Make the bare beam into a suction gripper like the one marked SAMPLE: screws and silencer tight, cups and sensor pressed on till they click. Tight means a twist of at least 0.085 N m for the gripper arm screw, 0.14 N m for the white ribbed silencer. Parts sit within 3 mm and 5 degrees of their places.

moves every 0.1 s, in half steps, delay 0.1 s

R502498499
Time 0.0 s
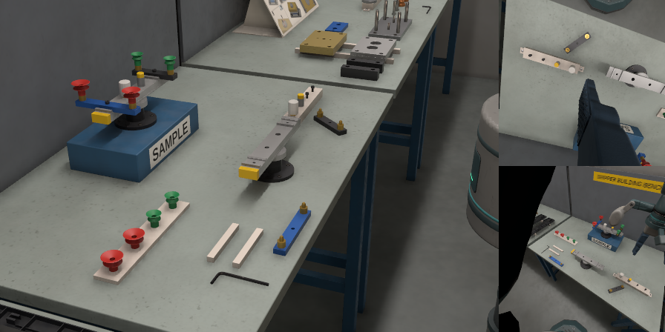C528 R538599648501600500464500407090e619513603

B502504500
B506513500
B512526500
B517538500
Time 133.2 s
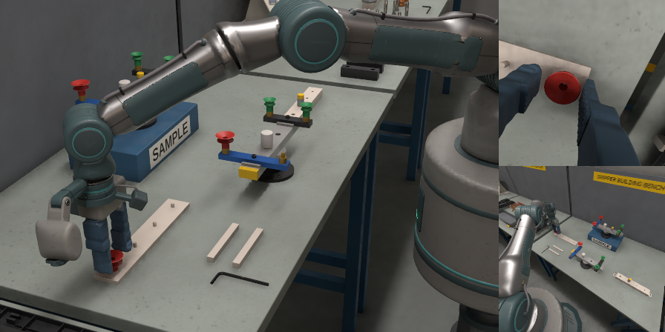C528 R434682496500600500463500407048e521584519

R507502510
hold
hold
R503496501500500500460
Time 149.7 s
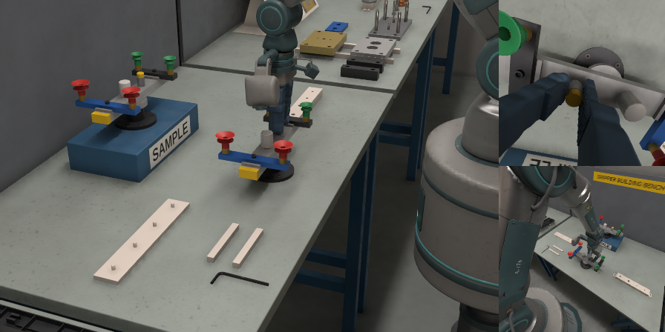C528 R512666600499600499463498407016e563525574

R502516499
R502518499
R502520499
hold
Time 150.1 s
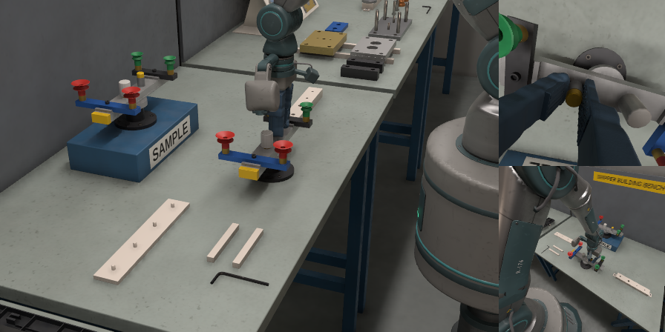C528 R512668600499600500463499407016e562526575

R502510499
R502504499
R502496499
R504490498
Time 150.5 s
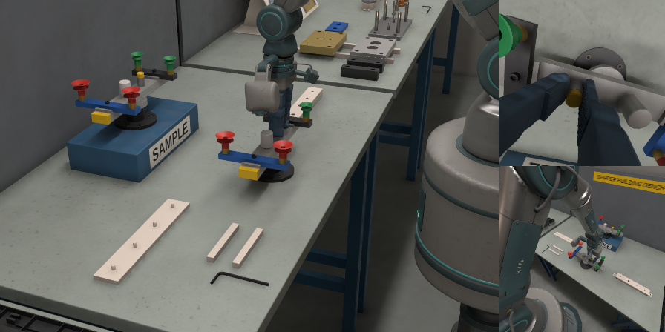C528 R512668600499600499463499407016e561526575

hold
hold
R502490499500500500512
hold
hold
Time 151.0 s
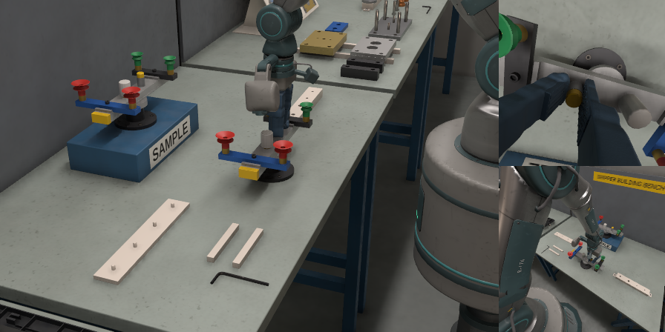C528 R512668600499600499463499407016e562526574

hold
hold
R501496497
R499496494
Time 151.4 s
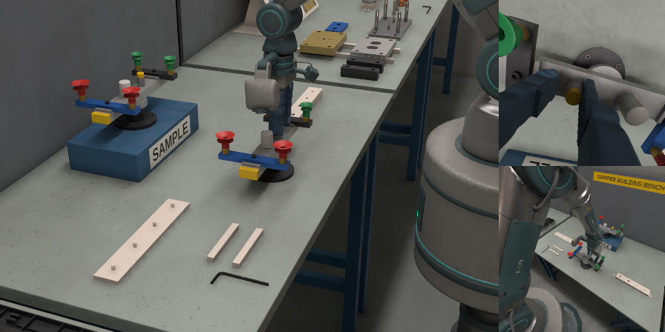C528 R512667600499600499463499407028e562525574

hold
hold
hold
R502474499
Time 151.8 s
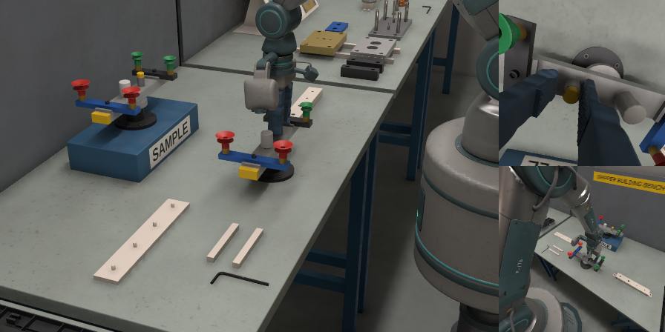C528 R512667599499600499463499407028e562525574

R502446499
R504420498
R505408497500500500526
R513404494
